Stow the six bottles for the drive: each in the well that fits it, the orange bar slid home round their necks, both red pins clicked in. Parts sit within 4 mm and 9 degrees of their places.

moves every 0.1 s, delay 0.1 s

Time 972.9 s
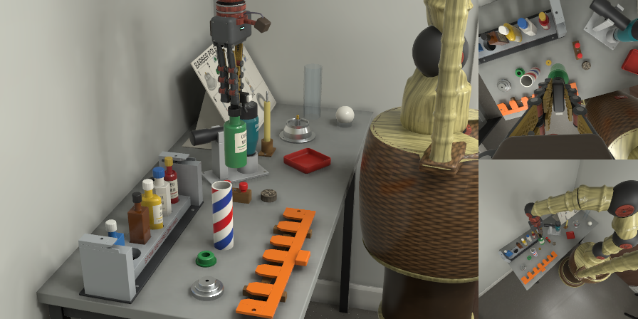C524 R495632634500600500552500586019e586518653

R456484463499494501500
R456486463499494501500
R456486463499494501500
R456488464500494501500
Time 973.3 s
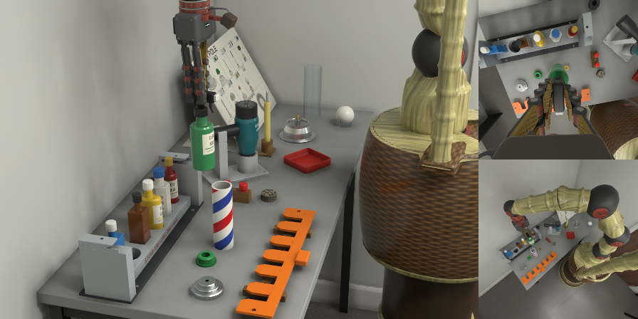C524 R475626617500600500543500590019e570524646

R456491463499494501500
R456494464499494501500
R457497464499495502500
R461502467499496502500
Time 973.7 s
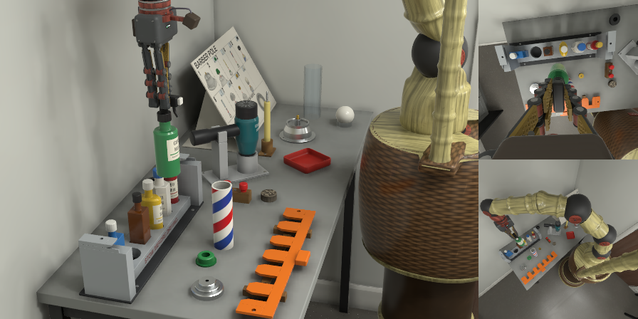C524 R457622602501600500535499594019e554534637

R466508471499496501500
R472514476500497501500
R478520481500498501500
R486528487
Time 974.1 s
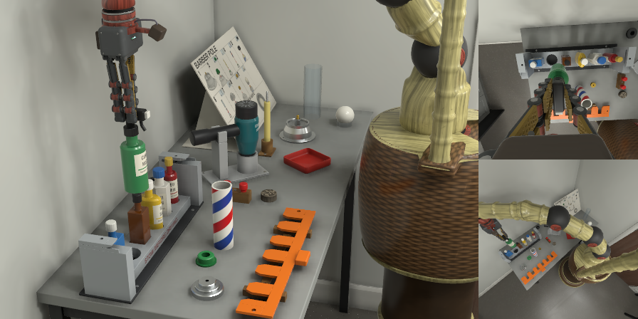C524 R442626590501600500530499595019e539548629

R493535494499499501500
R499545499
R501551501
R503549502
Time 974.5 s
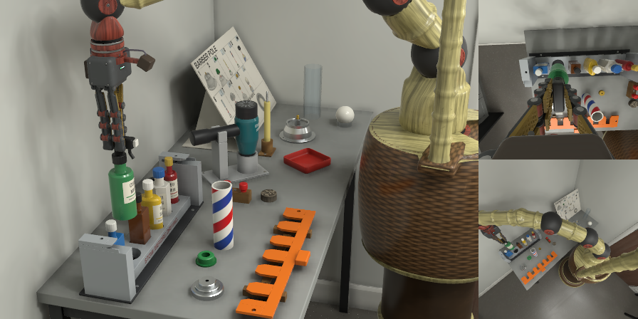C524 R437640585500600500528500596019e534556626

R502541501
R502527501
R503515501
R503505501
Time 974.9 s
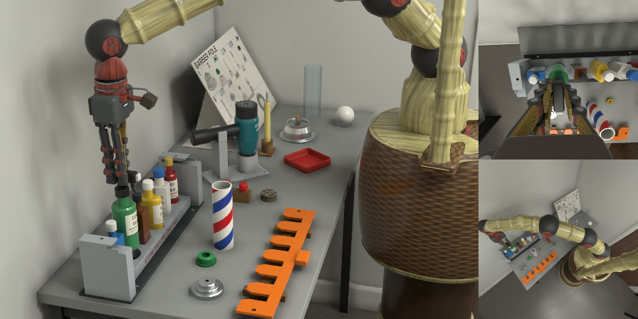C524 R436658585500600500528500596019e532562625

hold
hold
hold
R501499501
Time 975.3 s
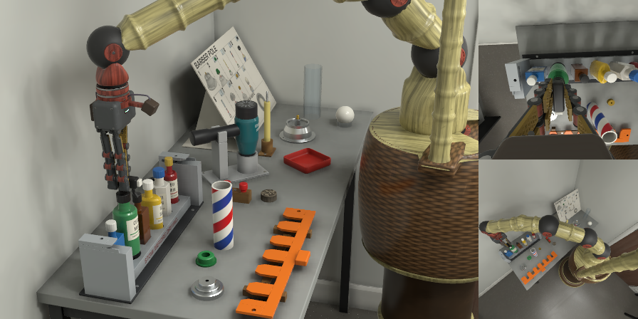C524 R437660586500600500528500596019e532562625

R501500500
R502502500
R502503500
R502504501
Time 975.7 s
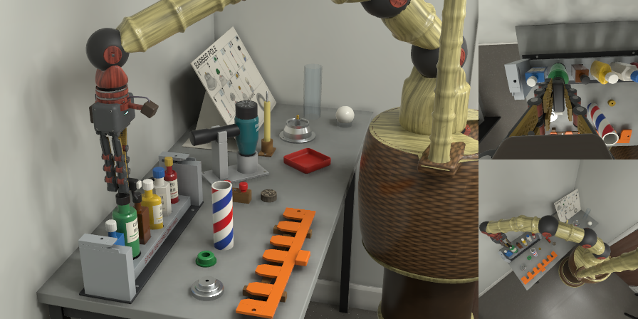C524 R437661585500600500529500596019e531563625

R502503501
R502503501
R502503501
R502503501
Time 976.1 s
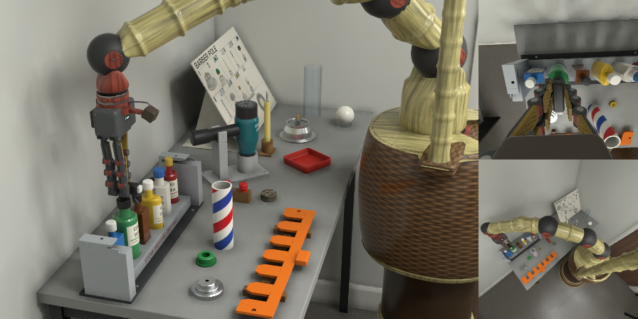C524 R437664585500600500528500596019e531564625

R502503501
R502504500
R502504500
R502504500
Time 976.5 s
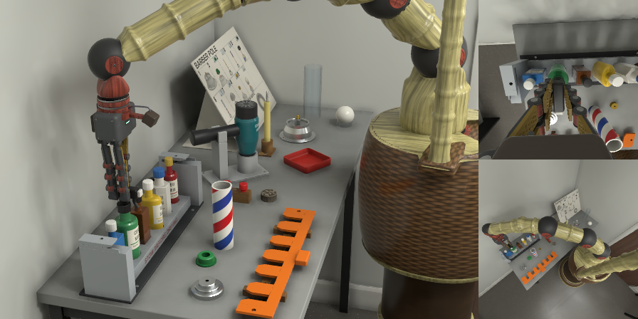C524 R437666586500600500529500596019e531565624

R502503501
R502503501
R501503501
hold
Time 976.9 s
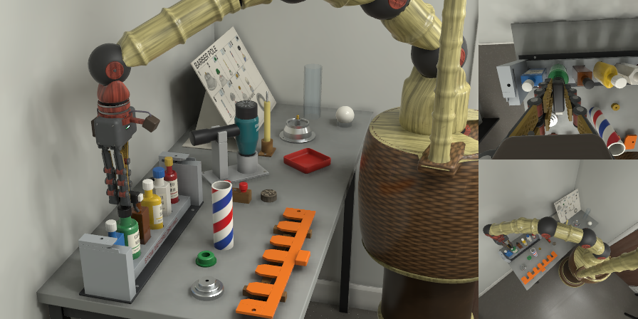C524 R437669585500600500528500596019e530566624

R502501501
R502498501
hold
hold
hold
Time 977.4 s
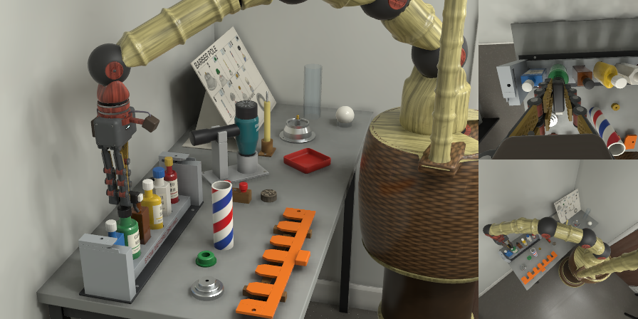C524 R437669585500600500529500596019e530566624

hold
hold
R502498501500500500510
hold
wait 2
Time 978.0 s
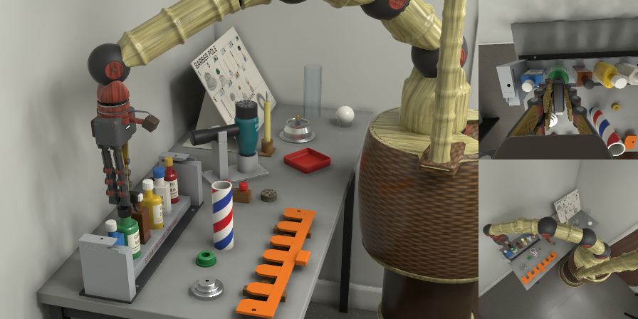C524 R437669586500600500529500596019e530566624

hold
R501498500
R501495500
R502488500
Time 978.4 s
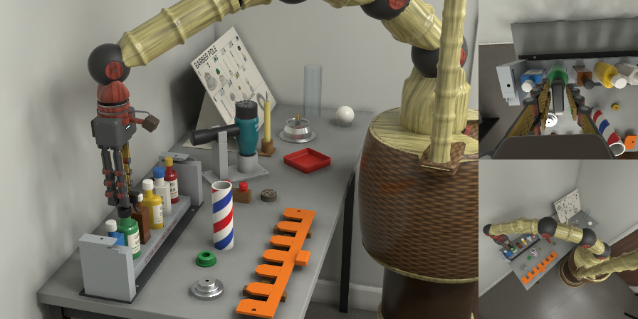C524 R436669586500600500529500596029e530566624

R503479500500500501540
R506470501
R514470501
R526475500501500501500
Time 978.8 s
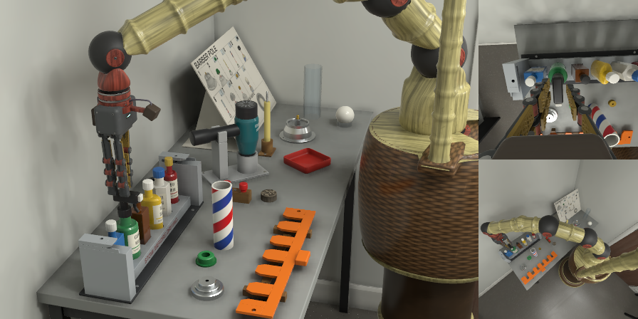C524 R438661586499600500529500596030e532563625

R541487499501500501500
R552496498501500502500
R557502499501500503500
R558507499501500503500
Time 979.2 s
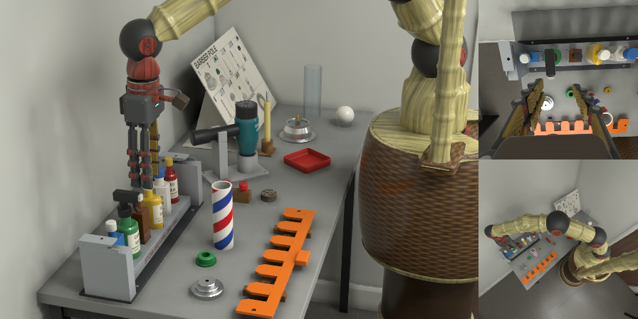C524 R454657585496600501529500596058e543549626

R558510499501500503500
R557512499502500502500
R557513499502500502500
R557514498501500503500
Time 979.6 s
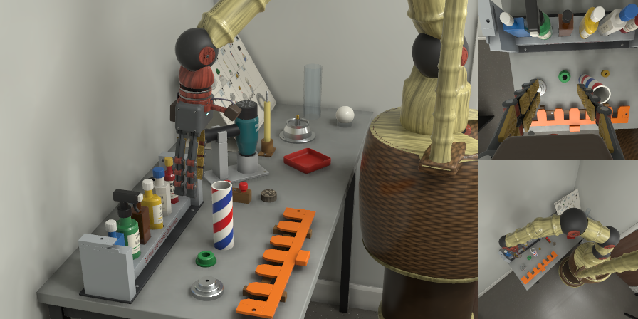C524 R474661584492600502529500596069e559538627

R557516499501500503500
R557516499501500503500
R556517499501500503500
R555519499501500503500
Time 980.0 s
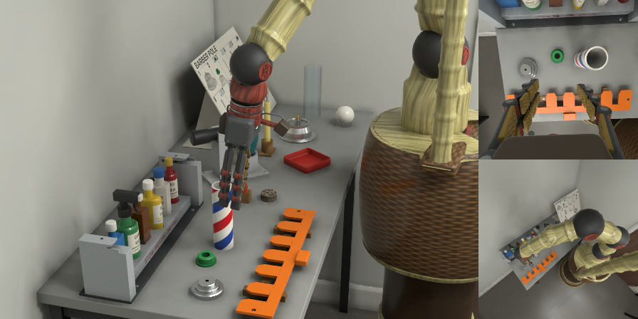C524 R496668584487599504529500596069e571533628

R554522499501500502500
R553525499501500502500
R549528499
R544531500500500501500
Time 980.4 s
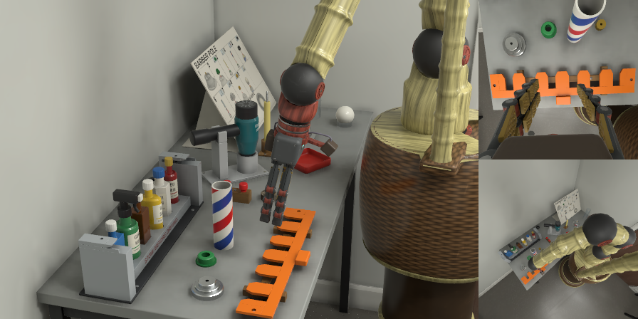C524 R520679583482598505529500596069e581532627

R535532500500500501500
R524533500
R514529500
R507521501
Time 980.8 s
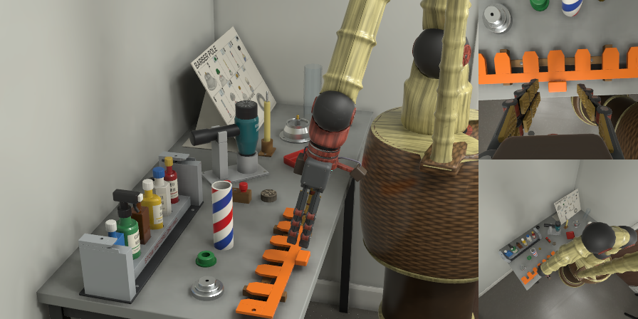C524 R532692582481598506529500596069e584536622

R502510500
R502503501
hold
hold
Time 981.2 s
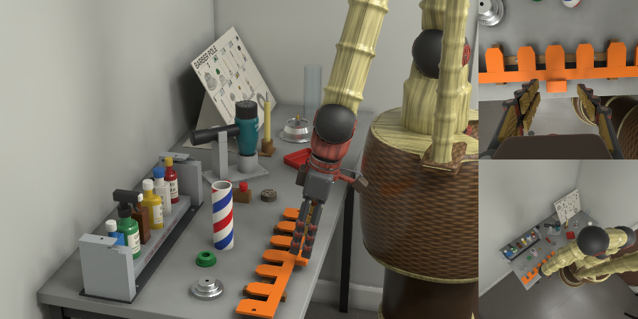C524 R532697582481598506529500596069e582540619

hold
R500503499500500500486
R499507498
R499513498
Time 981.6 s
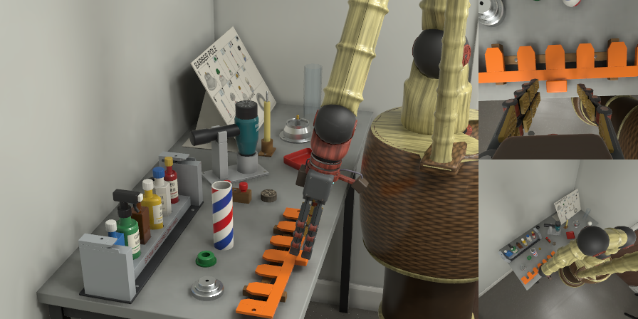C524 R532698582481598505529500596069e582540619

R500514498499500501500
R501513500
R501507500
R501502501
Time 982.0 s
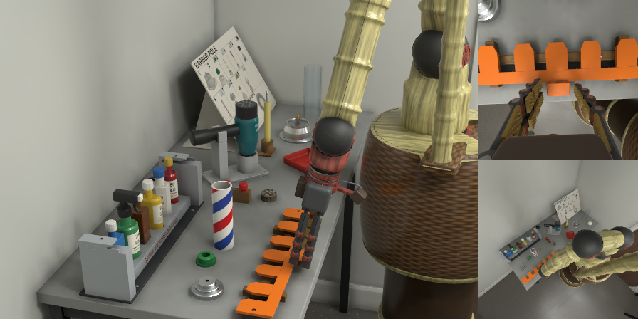C524 R532704581481598505529501596055e579544617

hold
hold
R501499500500500500460
R501499500500500500460
R501498500500500500460
